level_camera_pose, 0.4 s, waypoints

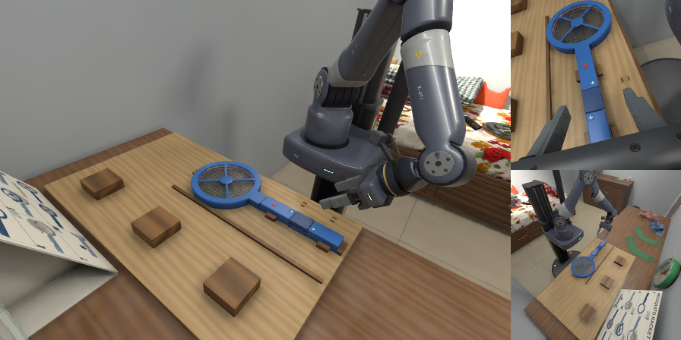R 201 385 471, -58 69 44, 60 0 80, 70. Camera 528, 4 57 82, 100 -6 0
R550596368442569544560500580070

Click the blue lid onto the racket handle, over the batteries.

R550596368442569544561500580070
